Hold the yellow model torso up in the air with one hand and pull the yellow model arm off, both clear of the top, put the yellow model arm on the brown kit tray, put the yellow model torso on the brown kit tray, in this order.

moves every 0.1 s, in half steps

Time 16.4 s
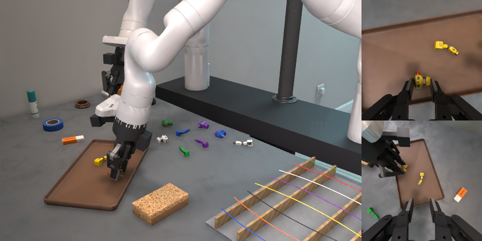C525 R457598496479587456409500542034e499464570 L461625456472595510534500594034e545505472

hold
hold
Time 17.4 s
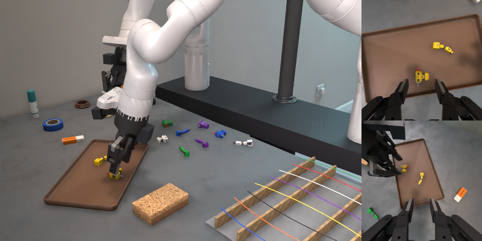C525 R457598496479587456409500542034e499465570 L463618456471595510534500594054e548501473

L531438501
L536432506e543444502
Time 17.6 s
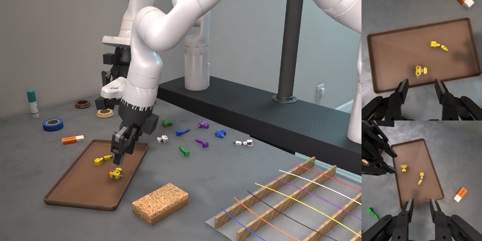C525 R457598496480587456409500542034e499465570 L467612456471595510534500594054e552495474

L539436509e545446504
L537444509e538452511
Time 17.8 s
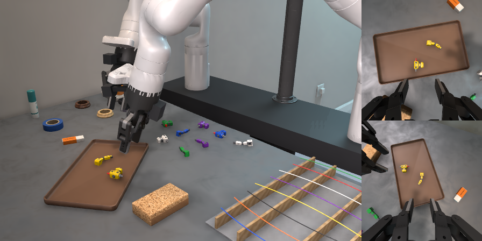C525 R457598496480587456409500542034e499465570 L471604457471595510534501594054e557489474

L529458508e528466510
L519472506e519478507
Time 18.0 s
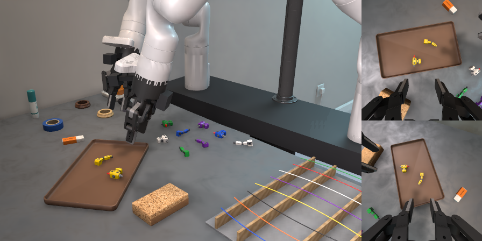C525 R457598496479587456409500542034e499465570 L474599457471595510534501594054e560484475

L510488503e507492504
hold
